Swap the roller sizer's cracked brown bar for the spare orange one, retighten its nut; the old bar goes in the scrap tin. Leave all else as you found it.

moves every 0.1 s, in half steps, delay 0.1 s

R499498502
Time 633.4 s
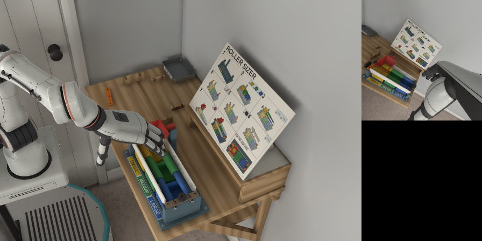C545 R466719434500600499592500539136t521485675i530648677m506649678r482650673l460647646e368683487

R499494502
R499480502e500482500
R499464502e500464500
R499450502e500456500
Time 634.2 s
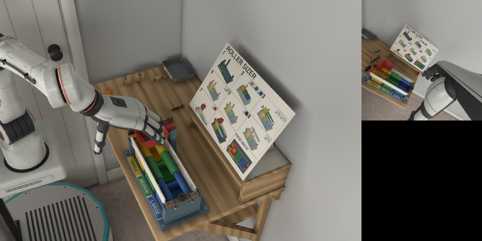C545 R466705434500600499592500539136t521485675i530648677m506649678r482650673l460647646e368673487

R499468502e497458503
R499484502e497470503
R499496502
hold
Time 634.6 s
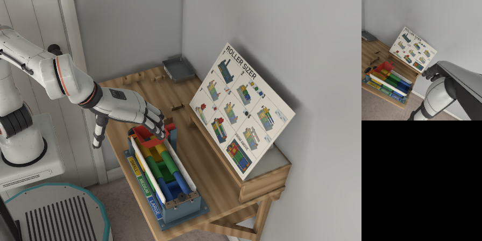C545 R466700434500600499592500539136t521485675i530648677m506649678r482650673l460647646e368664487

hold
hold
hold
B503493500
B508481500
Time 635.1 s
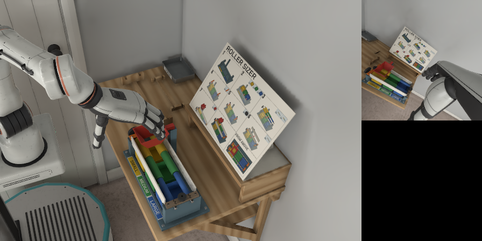C545 R466700434500600499592500539136t521485675i530648677m506649678r482650673l460647646e368664487

B514467500
B519457500
B523449500
B523447499
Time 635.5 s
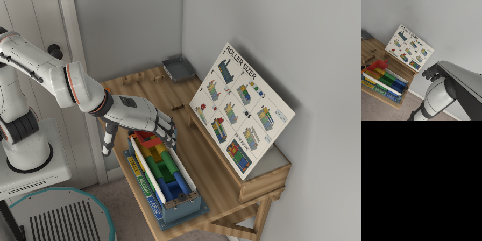C545 R476700425501600499592500539136t521484675i530648677m506649678r482650673l460647646e378664478

B522449499
B519456500
B515465500
B510478500
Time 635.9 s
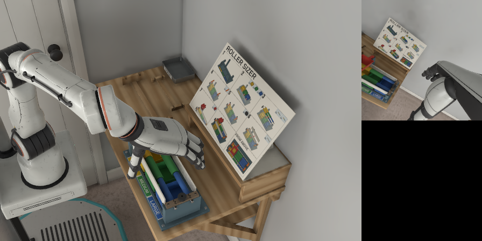C545 R494700408500600500592500539136t521484675i530648677m506649678r482650673l460647646e395664461

hold
hold
hold
hold
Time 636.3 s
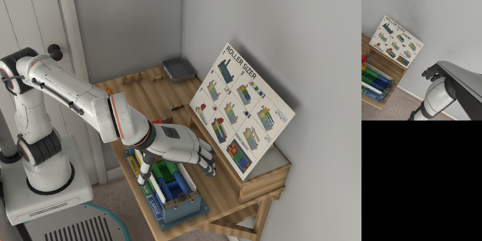C545 R498700404500600500592500539136t521484675i530648677m506649678r482650673l460647646e400664457

hold
hold
hold
hold
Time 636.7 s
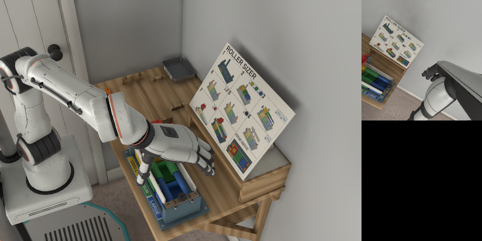C545 R498700404500600499592500539136t521484675i530648677m506649678r482650673l460647646e400664457

hold
Ri501500500m501500500r500485502l500497502
Ri503500500m502500500r501441491l502469509
Ri503500500m503500500r502417458l509424494
Rr503432425l510415454
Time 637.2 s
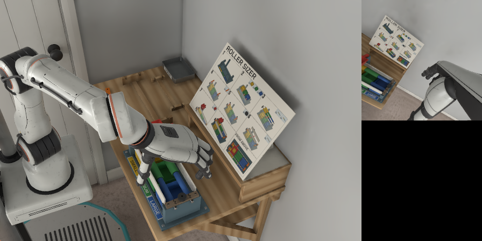C545 R498700404500600499592500539136t521485675i532648677m507649678r483605669l462625654e400664457

Rr502470436l506448436
Rl501488453
Rr501500492l500502479
Ri501498501r501500497l501501493
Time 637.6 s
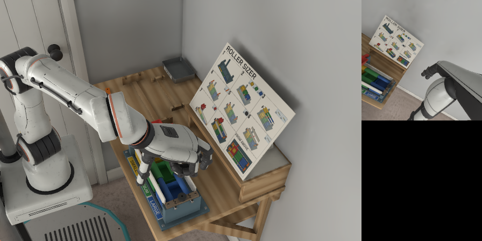C545 R498700404500600499592500539136t521484675i533648677m509649678r485557596l469555591e400664457

R500502504500504500500t500506501i501491501m500494500l501500496
R502508512500510500500t500511502i500486501m500488500
R502512520500518500500t500512501i500489500m500488500
R504512528500524500500t500512500i500490499m500488500
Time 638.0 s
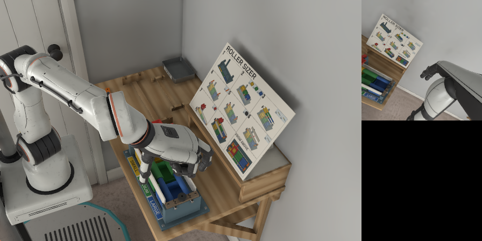C545 R498702405500600500594500534124t522493677i533636678m509640678r486557594l470555585e399664458

R508510534498530499500t500510500i500489500m500488500
R508510538498534499500t500511500i500488500m500488500
R507510540498536499500t500511500i500487500m500488500
R509512536498538499500t500510500i500488500m500488500
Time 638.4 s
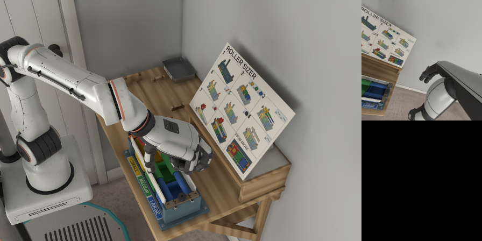C545 R500704412499600500599501511095t522507677i534622678m509625678r486557594l470555585e391663466

R509514534498538499500t500510500i500488500m500488500
R508516534501538498500t500510500i500488500m500488500
R506518533501538498500t500510500i500489500m500488500
R505520528498538499500t500510500i500495500m500494500
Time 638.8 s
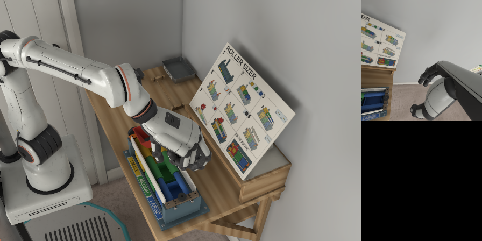C545 R502708420500600500598500482066t522520677i534606678m509609678r486557594l470555585e383662473

R506520526498538499500t500510500i500497500m500495500
R507522525498538499500t500504499i500496499m500496499l500500499
R506522522500538500500t501521495i499487497m500487496r500501497l501501497
R506524522500538500500t500502500i500501500m500499500r500501500l501500500
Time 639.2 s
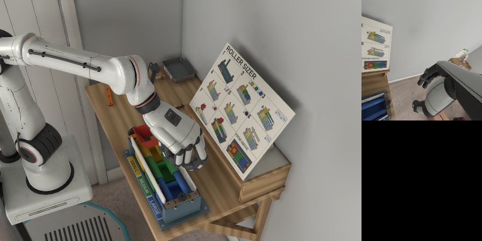C545 R503713425500600500589500455048t522530676i533599677m509601677r486557594l470555585e377663474

R505524519500536500500t501515498i499496500m500494499r500501499l500500499
R505526519499538502500t499492502i501507501m500505502r499500502l500500501
R504526517499538502500i501504501
R504528517500538500500i501505501
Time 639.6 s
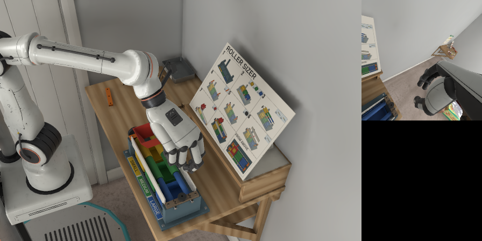C545 R505718429500600500573500431038t522538676i533598677m509598677r486557593l470556584e377663473

R503528514500538500500
R504528512499536502500
R504528512499536502500
R504530512499538502500
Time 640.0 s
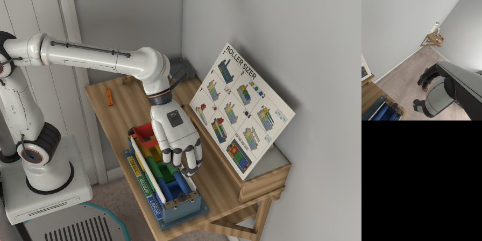C545 R505724432500600500551500414047t521532676i534601678m509600678r486557594l470556584e381663471

R502530510500538500500
R502530510502538501500
R501530509501538503500
R501530509499538502500
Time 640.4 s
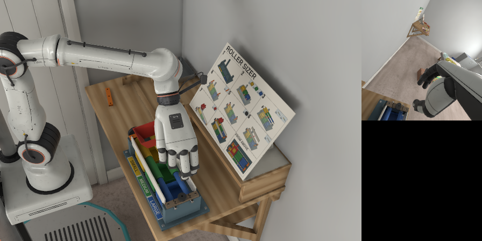C545 R506731434501600500524500403047t521532676i534601678m509600678r486557594l470556584e388662470

R501530507499536502500
R501530507501538503500
R501532507502538501500
R501532507500536500500
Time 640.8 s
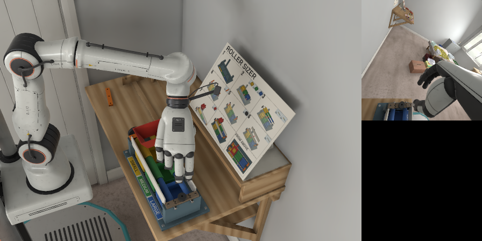C545 R506737436500600500495500400047t521532676i534601678m509600678r486557594l470556584e399663470

R500532506499536502500
R500532504501538503500
R500534504502538501500
R498534504502538501500
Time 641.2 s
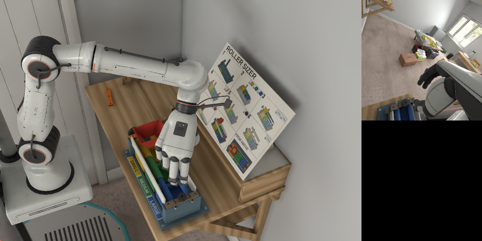C545 R507744437500600500467500406047t521532676i534601678m509600678r486557594l470556584e409665471

R498534504500538500500
R501532503500536500500
R499534502500536500500
R499536502502538501500
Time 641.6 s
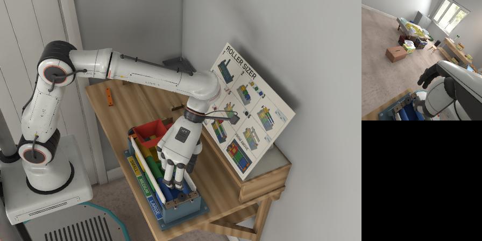C545 R507752438501600499442500419047t521532676i534601678m509600678r486557594l470556584e419669470

R498538504502538501500
R499538502500536500500
R499538502500534500500
R497536501500532500500
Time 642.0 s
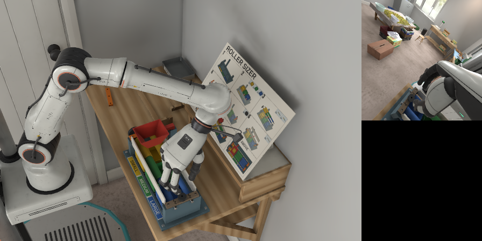C545 R507760439500600500421500438047t521532676i534601678m509600678r486557594l470556584e428673469

R497532501500526500500
R497534501502520501500
R498530499502514501500
R498524499500510500500
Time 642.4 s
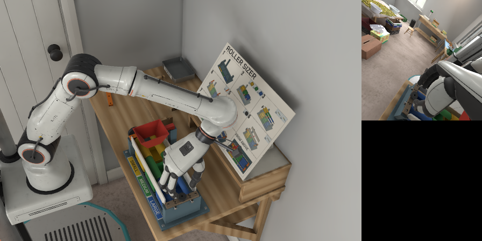C545 R507768439499600500411499454047t521532676i534601678m509600678r486557594l470556584e435677467

R497514501501506498500
R497506501
hold
hold
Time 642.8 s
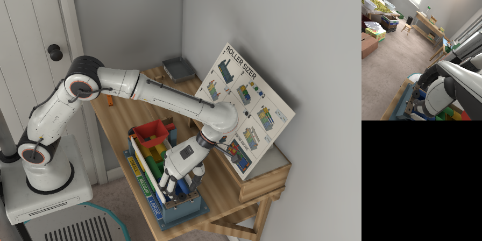C545 R507771439500600500410500457047t521532676i534601678m509600678r486557594l470556584e437678466

hold
hold
hold
R496496500
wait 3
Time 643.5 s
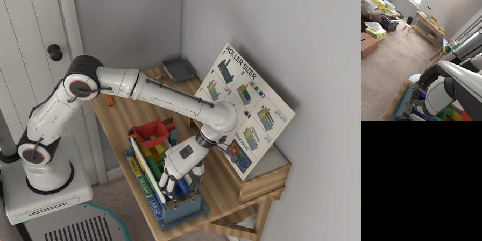C545 R507771439500600500410500457047t521532676i534601678m509600678r486557594l470556584e436678466

R498500499
R498504499
R497508501
R496508500
R497508501
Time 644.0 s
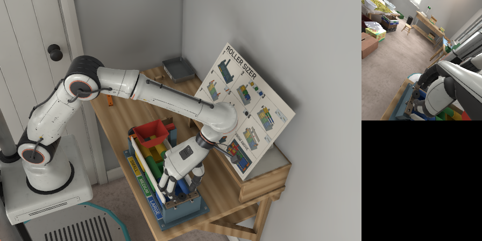C545 R507772439500600500410500457047t521532676i534601678m509600678r486557594l470556584e436678466

R498508499
R497510501
R497508501
R498508499
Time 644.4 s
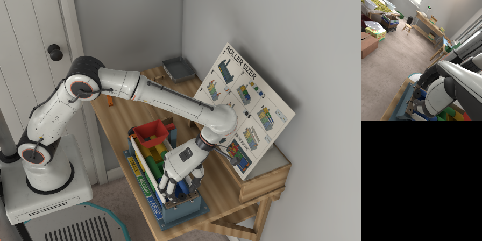C545 R507774439500600500410500457047t521532676i534601678m509600678r486557594l470556584e437678466

R498508499
R498508499
R497508501
R497508501
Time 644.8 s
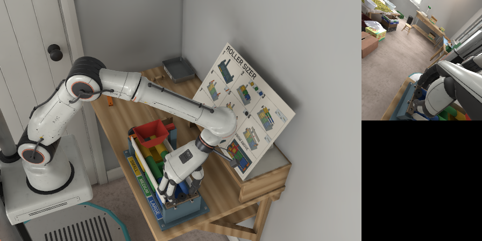C545 R507776439500600500410500457047t521532676i534601678m509600678r486557594l470556584e437679466

R498508499
R498510499
R498510499
R498498499
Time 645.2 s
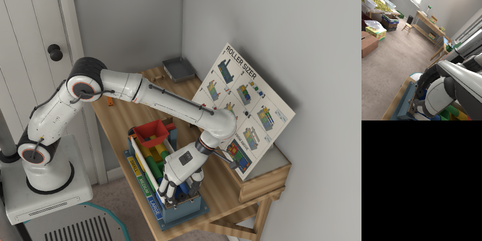C545 R507779439500600500410500457047t521532676i534601678m509600678r486557594l470556584e438679466

R497498501
hold
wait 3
R500496500500508500500t500501500i500498500
R503494499498520499500t500506500i500493500m500494500
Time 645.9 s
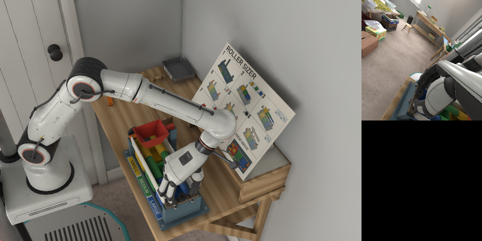C545 R507779439500600500410500457047t521532676i534601678m509601678r486557594l470556584e438679466

R503496497498552499500t500512500i500488500m500489500
R501498498500582500500t500511500i500487500m500488500
R499500497502578501500t500510500i500494500m500490500
R498500499502556501500t500502500i500499500m500501500
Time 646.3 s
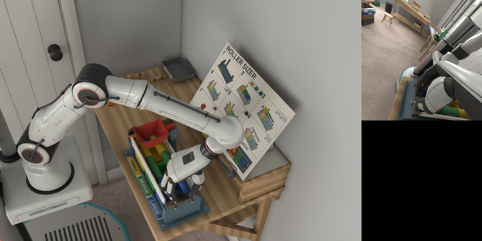C545 R507778439500600499400500492026t521543676i534590678m509591678r486557594l470556584e443683462

R499500502501528498500t500503500
R499500502501508498500t500503499i499495499m500496498r500500499
Rt501512496i498490497m500490497r500500496l500500497
Rt502519494i497486496m500487496l501500496
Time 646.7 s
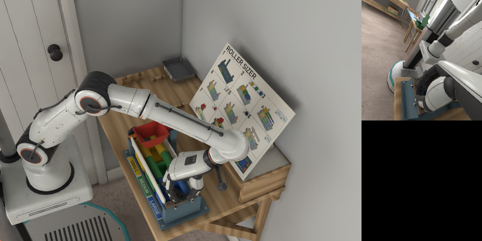C545 R507778438500600499402500518022t521546676i535590679m509591678r486557594l470556584e444685459

Rt503523492i497485495m500487495r500500496l501501496
Rr500500496l501501496
Rm499489496r500501496
Rt502522493r500501496l501501497
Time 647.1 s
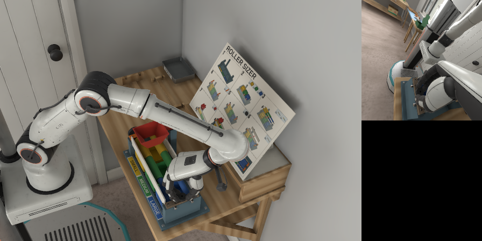C545 R507778438500600500402500518019t522548676i534588678m509588678r486557588l470557579e444685459

R498498499500494500500r500501496l500501497
R497498501500484500500
R497498501500474500500r500501496l500501497
R497498501500464500500
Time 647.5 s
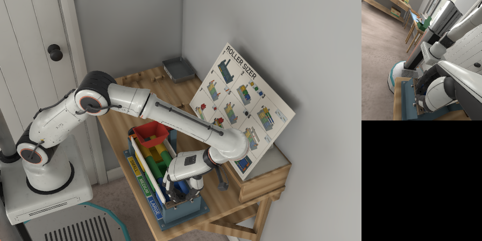C545 R507778438499600500401499513018t522548676i534587678m508587678r486558584l469558576e444685459

R496498500500452500500
R496498500501438498500t500522492i498487496r499502498l500501498
R496498500499420497500
R496498498498404499500
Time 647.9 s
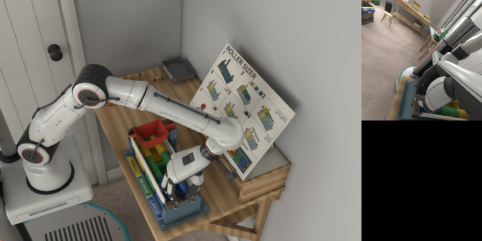C545 R507778439500600501403500477018t523548676i534587678m508587677r486559581l469559573e441682464

R496498500498396499500
R496498498498396499500
R496498498498398499500
R496498498498398499500
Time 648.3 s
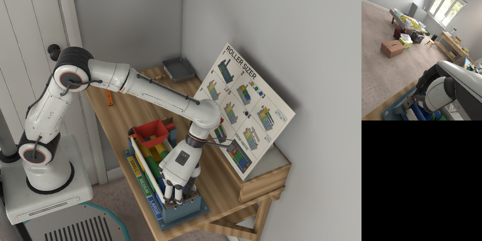C545 R507778439500600500445500417018t522547676i534585678m508586677r485560580l469560572e427672470

R496498498500396500500
R495498496501398498500
R495498496501402498500
R495498496502408496500
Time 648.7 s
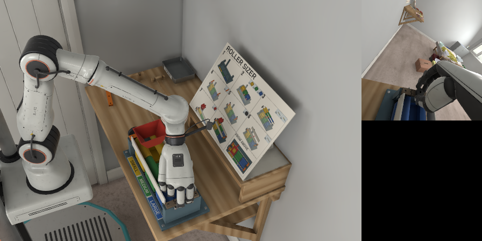C545 R507778439499600500519501402018t522546676i534585678m508586677r485560580l469560572e405664471

R497498497500438496500
R497498497500478496500t499524492i498490497r500501499
hold
hold
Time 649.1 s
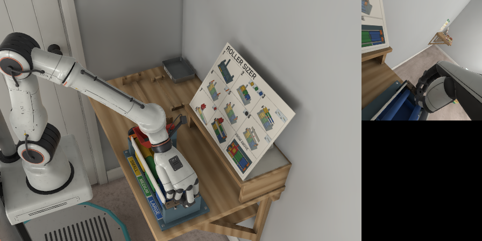C545 R506778439500600500561500421018t523547676i535586678m508586677r485560579l469560572e393663470

R499498497500498500500t499514496i498494498m500495498
R499496497500502500500t500502500i500499500m500499500
R499496497500538500500t500499500i500501500m500501500
R499496497500576500500t500499500i500501500m500501500
